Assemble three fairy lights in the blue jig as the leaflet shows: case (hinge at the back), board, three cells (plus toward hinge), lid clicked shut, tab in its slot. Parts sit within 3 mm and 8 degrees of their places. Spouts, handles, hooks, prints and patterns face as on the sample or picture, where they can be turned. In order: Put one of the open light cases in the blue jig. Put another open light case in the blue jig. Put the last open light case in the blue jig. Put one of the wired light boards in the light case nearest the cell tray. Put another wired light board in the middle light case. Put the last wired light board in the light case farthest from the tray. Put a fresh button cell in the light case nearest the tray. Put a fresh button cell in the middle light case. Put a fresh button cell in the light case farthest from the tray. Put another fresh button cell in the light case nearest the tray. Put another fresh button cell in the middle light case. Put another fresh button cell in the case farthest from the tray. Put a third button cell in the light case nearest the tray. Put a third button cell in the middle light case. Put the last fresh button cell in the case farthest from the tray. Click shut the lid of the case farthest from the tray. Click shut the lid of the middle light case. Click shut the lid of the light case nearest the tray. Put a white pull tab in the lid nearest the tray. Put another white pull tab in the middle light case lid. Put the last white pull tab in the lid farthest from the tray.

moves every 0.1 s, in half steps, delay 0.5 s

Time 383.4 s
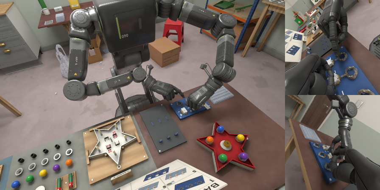C547 R527650378538591485585460465000t533578594i529610621m505540564r490538559l478537554e413615368 L554654366500600500592500539000t516458604i519449606m507456564r490458557l478459552e598586444

L498518504t501498500i500502500m500501505r500501504l501502504
L498516504t503489495i502510495r500501503e501498497
L500508504t504480489i503517489m500500501r500500501l501500500
L500500504t504480488i504518488m500499498r500499498l500499498
L502492499t505480488r500499497
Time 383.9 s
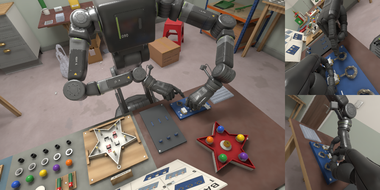C547 R527650378538591485585459465000t533578594i529610621m505540564r490538559l478537554e413615368 L553655366499600500592501539000t517460603i520448605m507455563r490457556l478458551e598587444

L503484493t505480486i505519486m500500497l500499498
L508474479t505479486m500499498
L510472470t505479485i505519485r500499499
L507482477i505519484
Lt505481486i505518485m500500498r500499498l500499499
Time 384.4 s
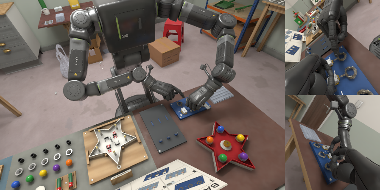C547 R527650378538591485585459465000t533578594i529610621m505540564r490538559l478537554e413615368 L553654367499600500592500539000t516458603i519449606m507456566r490458558l478459553e598586444

Lt504485489i504515489m500499497r500499498l500499498
Lt503489493i503511493r500499498
L500496500t503494496i502506496m500499497r500499498l500499498
L502492492t502499499i501502499r499499498
L503490486t501502500i500498500m499500500r499500499l500499500
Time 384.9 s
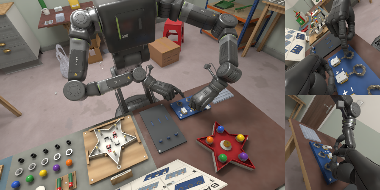C547 R527650378538591485585460465000t533578594i529610621m505540564r490538559l478537554e413615368 L556650361500600500592500539000t516458605i519449607m507455563r490457556l478459551e597585441

L502492489m500501504r500501502l501501503
Lm500502506r500502504l501502504
Lt501497498i501504498m500502506r500502505l501503504
Lt502487492i502512492m500501504l501502503
Lt504480485i504519485m500500501r500500501l501500501
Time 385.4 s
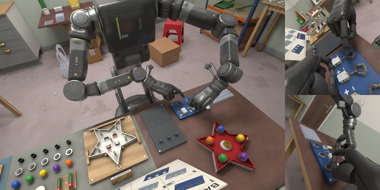C547 R527650378538591485585460465000t533578594i529610621m505540564r490538559l478537554e413615368 L556649360500600500592500539000t517459605i522449607m507454559r490456554l477457549e597585440

Lt503484488i503514488m500500497r500499497l500499498
R500498500 Lt503488492i504510492r500499497l500499498
R514498500 L510498501t502493495i502507495m500500497l500499498
R535500499 L525500498500498500500t502498498i502502498m500499497r500499498l500499498
R566502496500498500500 L546502497t501503501i501498501r500499498
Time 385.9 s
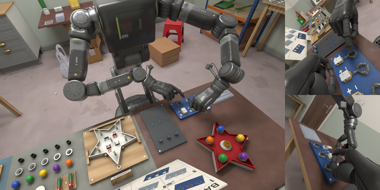C547 R527650378538591485585460465000t533578594i529610621m505540564r490538559l478537554e413615368 L557649359500600500592500539000t517459604i520449606m507456566r490458559l478460553e597585439

R588502494e584496499 L559504496i501497501m500499500r500499500l501500500
R585506496 L561506495m500500503r500501502l501501502
R564510497499498498500 L549508495499498498500t500496498i500503498m500501505r500501504l501502504
R535510499 L528508499t502486492i502513492m500501505r500501503
R510508501 L510504501t504479485i504520485m500501502l500500501
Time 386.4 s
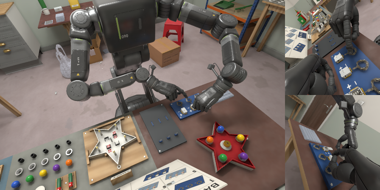C547 R532650378537591485585460465000t533578594i529610621m505540564r490538559l478537554e416615368 L560649359500600500592500539000t517459603i520449606m507455562r490457555l478458550e597585439

R498504501 L500500500t504481487i504517487m500499498r500499498l500499498
L500498500500500500500t503486491i504513491m500500497
Lt502490494i503509494m500500497l500499498
L498498501t501495497i502505497m500500497r500499498l500499498
R498498501 Lt501500499i501501499r500499498l500499498
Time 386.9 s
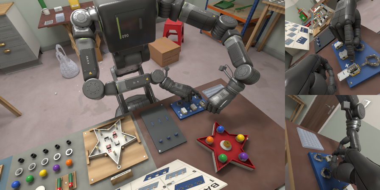C547 R549653376538591485585459467000t533578594i529610621m505540564r490538559l478537554e434615369 L573651358500600500591500540000t517459603i520449606m507456566r490458558l478460553e596586439

Lt501503501i501498501m500499498r500499498
L496498500t500503501i499497501m500500502r500501501l501501501
L496496500m500500504r500502503l501501503
Lt501491495i501508495m500501505r500502504l501502504
Lt503482488i503517488
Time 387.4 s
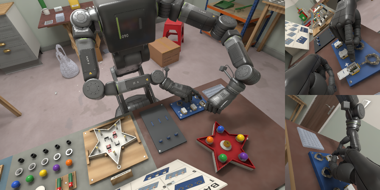C547 R550654376538591485585459467000t533578594i529610621m505540564r490538559l478537554e434616370 L574652358500600500592500540000t517459604i521449606m507455562r490457556l478458550e596586439

Lt504478485i502519485m499500500r499500500l500500501
Lt503483489i499513491m500500497r500499497l500499498
R500500500 L498502501t504488492i502510493
R504506495 L498506501t503493495i502507495m500500497l500499498
R507514493 L497514502t503498498i502502498m500499497r500499498l500499498
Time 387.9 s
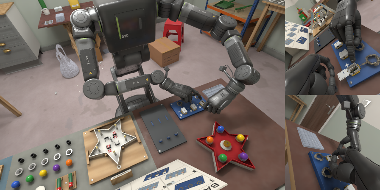C547 R550654376538591485585459467000t533578594i529610621m505540564r490538559l478537554e434616370 L573652358500600500592500540000t517459604i524449605m507456565r490458558l478459553e596586439

R509516492 L497520502t502503501i501498501r499499498l500499498e497504495
R506514494500498500500 L497520502500498500500i501497501m500499500r499499499l500499500
R502508499 L497516502m500501503r500501502l501501502
R498504501 L495510508t501497498i500502498m500501505r500502504l501502504
L493504511t502487492i502512492m500501505r500502504
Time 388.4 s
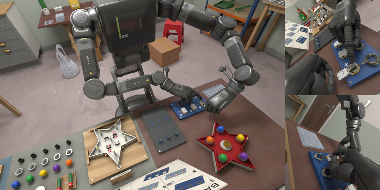C547 R550655376538591485585459467000t533578594i529610621m505540564r490538559l478537554e434616370 L573653358500600500592500540000t515458604i519449606m506456562r490457556l478458551e596587439

L494496513t504479485i504519485m500500502r500500501
L493488511t503482487i504517487m500499498r500499498l500499498
L493484511t503486491i504513491m500500497
Ri500498501 L492480514t502491494i503510494m500500497r500499498
L490480518t501495497i502505497m500499497r500499498l500499498
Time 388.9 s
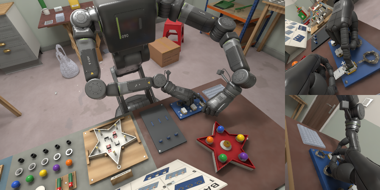C547 R552658375538591486585459468000t533578594i529611621m505540564r490538559l478537554e435617371 L573658359500600500591500541000t517460604i520448606m506456565r490458558l478459552e595588439

Ri499497501 L487482525t501500500i501501500m500499497r500499498
L487490527t501503501i501498501m500499498r500499498
R497502499499502503500i498496502 L485500533t500503501m500501502r500500501l501500501
Ri497495502 L482506535t500503501m500501504r500501503l501501503
L481514538m500501505r500502504l501502504
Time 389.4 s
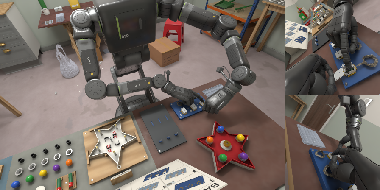C547 R552658375539591486585459468000t533578594i530612621m505540564r490538559l478537554e435617371 L572654360500600499591500542000t517458604i519448606m507456563r490457556l478459551e597587441

Ri496494502 L483522537m500501504r500501503
Ri495495502 L485528536m500500503r500501502
R496506493i495494502 Lm500500502l500500501
R492502495i494494503 Lr500501501
R487498501 L487534532r500500501
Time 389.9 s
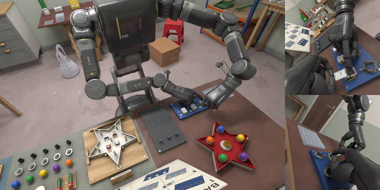C547 R552657375540591486585458469000t533578594i531612621m505540564r490538559l478537554e435617371 L571649362500600498591501542000t517460602i521448604m507456564r490457557l478458552e599584445

R477492508 L486534535
R466482517i494493503e479494489 L487534536l501500501
R457474525e472494489 L484536538t500501504
R508502497500500500500i500499500e509502504 L501492494497498499500
Ri503503498 L510456468t500499501i499501501
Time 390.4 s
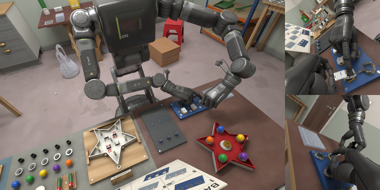C547 R551657376540591486585458469000t533578594i531612621m505540564r490538559l478537554e435617371 L570648363499600498591502542000t517460601i521448603m507456567r490459560l478460554e600584446

Ri503504498 Lt500498500i499502500
hold
Ri501502499 Li500502499
L498496501500502500500t502492496i502508495m500500501
L500500500500504500500t503483490i504516489m500501500
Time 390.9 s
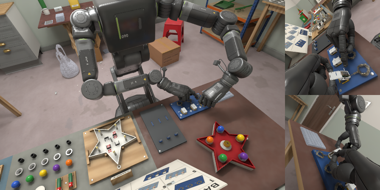C547 R548655378538591485585459468000t533578594i526605623m505540564r490538559l478537554e432617370 L570647364499600498590502543000t517461605i520446607m507456568r490458561l479460555e600585448

L501504497502506499500t503483490i503515489m500500497r500500497l500500498
L500508496503506498500t502489493i501510493m500500497
L500510493502506496500t502494496i502506496m500500497
L502512492501504497500t501499499i501502499m500500497r500499497l500499498
L502512492t500502500i499499500l500499498
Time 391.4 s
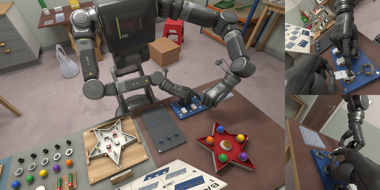C547 R549656377538591485585459468000t533578594i528610621m505540564r490538559l478537554e433617371 L570647364499600498591502542000t517460605i520448607m507456568r490458561l479460555e600584447

L500514493m500499500r499499499l500499499
L502514492m500500502r499500502l500500501
L502514492t501499499i500501499m500500504r500501503l501501503
L501514494t502489494i502510494r500501503
L500514496t503481487i504517487r500500501l501500501
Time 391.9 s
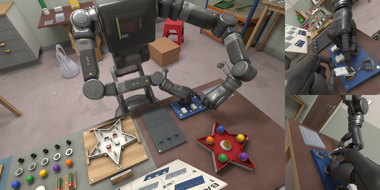C547 R549656377538591486585459468000t533578594i528610621m505540564r490538559l478537554e433617371 L571650362500600500593500538000t517459605i523449607m507456564r490458557l478459552e598585443

L500514496t503481487m500500497r500499498l500499498
L499514498t503486491i504512491
L499512498t502491494i503508494r500499497
L499508498t501496497i502504497m500500497r500499498l500499498
L499504498t500501500i501499500r500499498
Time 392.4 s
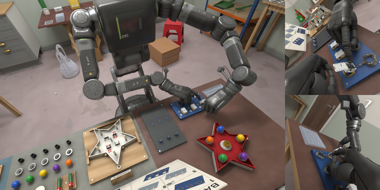C547 R549656377538591486585459468000t533578594i528610621m505540564r490538559l478537554e433617371 L572655360500600500593500538000t517459604i519449606m507456567r490459559l479460554e596587440

L498502501t500503501i501498501m500499499
Li499498501m500499502r500500501l501501501
Lt501501500i499500500m500500504r500501503l501501503
Lt502489494i502510494m500501505r500502504l501502503
Lt503481487i504517487m500501502r500501502l500501502
